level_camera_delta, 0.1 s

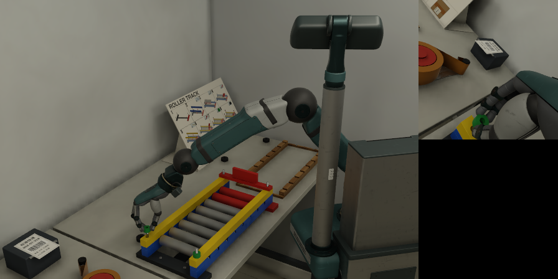R -207 841 1242, -5 99 -15, -99 -3 15, 13, tips 15 32 124, 25 59 126, 7 60 125. Base. Camera 955, -1 41 91, 100 2 0

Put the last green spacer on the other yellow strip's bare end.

R498506499498502501488t504517494i497486495m500497499 B500500500
